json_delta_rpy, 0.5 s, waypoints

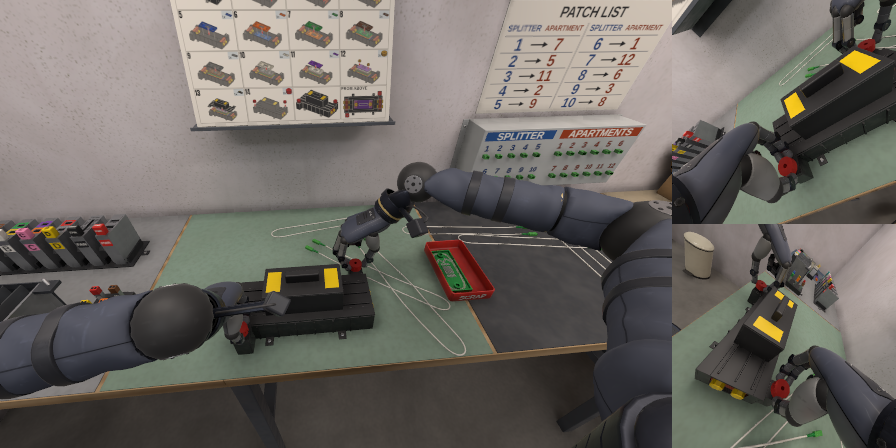R 509 -221 71, -1 -1 -100, 35 94 -1, 20, tips 15 31 124, 24 66 125, 6 66 125, -10 40 64, -21 39 58. L 437 39 71, 0 0 -100, -99 16 0, 21, tips 16 -29 124, 24 -65 126, 6 -65 125, -10 -40 65, -22 -39 59. Base. Head -20 39. Camera 131 -30 518, 73 -27 -62, -35 -94 0

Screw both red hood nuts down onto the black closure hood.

{"right": {"position": {"x": -1.2, "y": 1.7, "z": 0.5}, "rotation": {"roll": 0.3, "pitch": -0.2, "yaw": -45.3}, "grip": 0.05, "thumb": {"thumb_x": 2.5, "thumb_y": 14.6, "thumb_z": -5.3}, "index": {"index_x": -0.9, "index_y": -8.3, "index_z": -2.5}, "middle": {"middle_x": -0.1, "middle_y": -10.6, "middle_z": -3.7}, "ring": {"ring_x": 0.1, "ring_y": -0.2, "ring_z": -5.1}, "little": {"little_x": 0.2, "little_y": 0.0, "little_z": -3.9}}, "left": {"position": {"x": 0.0, "y": 1.4, "z": -0.3}, "rotation": {"roll": -0.1, "pitch": 0.1, "yaw": -45.1}, "grip": 0.05, "thumb": {"thumb_x": -0.8, "thumb_y": -17.7, "thumb_z": -5.2}, "index": {"index_x": -1.1, "index_y": 11.1, "index_z": -3.1}, "middle": {"middle_x": -1.0, "middle_y": 9.4, "middle_z": -3.1}, "ring": {"ring_x": 0.1, "ring_y": 0.0, "ring_z": -5.8}, "little": {"little_x": 0.6, "little_y": -0.7, "little_z": -4.6}}}
